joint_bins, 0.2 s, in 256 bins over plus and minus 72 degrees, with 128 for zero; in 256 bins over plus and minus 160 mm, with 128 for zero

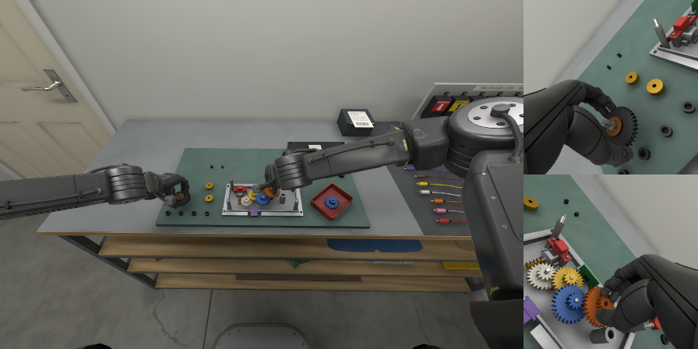R joints 98 27 -117 113 45 -60 92, 501 -30 76, 1 0 -100, 97 23 1, 14, tips 12 24 104, 20 50 105, 5 51 105, -8 35 50, -18 34 46. L joints 99 67 -123 123 42 -46 67, 476 248 61, 0 0 -100, -98 18 0, 51, tips 13 -8 104, 20 -71 105, 5 -71 105, -9 -36 47, -18 -35 43. Torso joints 741. Base. Head 0 49. Camera 132 1 559, 66 0 -75, 0 -100 0

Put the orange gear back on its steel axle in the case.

127 126 130 127 129 120 136 1 128 128 128 128 128 128 128 128 128 128 128 128 128 128 128 128 128 128 128 128 128 128 113 128 128 128 128 128 128 128 128 128 128 128 128 128 128 128 128 128 128 128 128 128
